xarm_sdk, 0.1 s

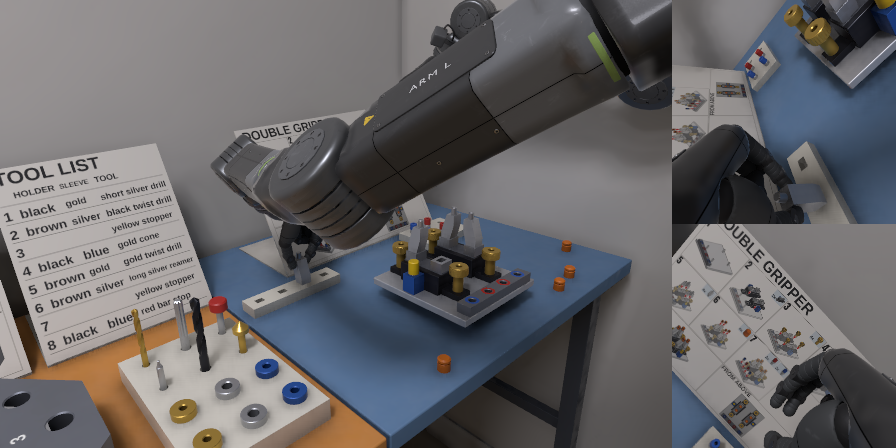R 654 -16 252, 0 0 -100, 90 43 0, 20, tips 15 29 124, 24 64 126, 6 65 125, -10 41 66, -21 39 59. L 578 288 61, 17 4 -98, -22 98 0, 7, tips 15 -30 124, 16 -59 125, 7 -45 64, -10 -42 57, -22 -41 51. Base. Camera -157 584 425, 84 -42 -36, -46 -89 -4
right.set_servo_cartesian([654.1, -16.1, 252.2, 179.8, 0.3, 115.6])
right.set_gripper_position(182)
right.move_thumb(14.7, 28.9, 123.9)
right.move_index(23.7, 64.1, 125.6)
right.move_middle(6.2, 64.7, 125.0)
right.move_ring(-9.5, 40.5, 65.9)
right.move_little(-21.4, 39.2, 59.5)
left.set_servo_cartesian([578.5, 288.4, 60.8, -180.0, 10.3, -167.5])
left.set_gripper_position(61)
left.move_thumb(14.9, -30.0, 124.2)
left.move_index(15.6, -59.1, 125.3)
left.move_middle(6.8, -44.7, 63.8)
left.move_ring(-9.6, -41.6, 56.6)
left.move_little(-21.7, -41.2, 51.5)
base.move(0.0, 0.0, 0.0)

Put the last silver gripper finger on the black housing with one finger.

right.set_servo_cartesian([654.1, -16.0, 252.2, 179.8, 0.2, 115.6])
right.move_thumb(14.6, 29.0, 123.6)
right.move_middle(6.2, 64.1, 125.0)
right.move_ring(-9.6, 40.6, 65.2)
right.move_little(-21.2, 39.2, 59.5)
left.set_servo_cartesian([577.7, 287.9, 78.6, -180.0, 10.2, -167.5])
left.set_gripper_position(0)
left.move_thumb(16.9, -50.4, 117.6)
left.move_index(18.6, -40.8, 118.2)
left.move_middle(6.7, -44.7, 63.6)
left.move_ring(-10.1, -42.2, 56.1)
left.move_little(-21.5, -41.7, 50.9)
